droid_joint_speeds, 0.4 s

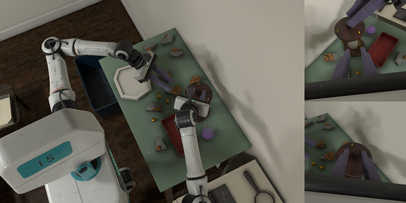R joints 71 2 -65 86 -136 66 29, 572 181 210, 53 57 -63, 74 -68 0, 35. L joints 79 87 -74 122 -80 50 -11, 478 270 206, 52 -49 -70, -68 -73 0, 30. Torso joints 360. Base. Camera 235 -337 1370, 11 43 -89, 91 -40 -8

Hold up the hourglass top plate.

[-0.04, -0.05, -0.04, -0.14, -0.04, -0.12, -0.05, 0.73, 0.00, 0.00, 0.00, 0.00, 0.00, 0.00, 0.00, 0.76, 0.000, 0.000, 0.000, 0.000]
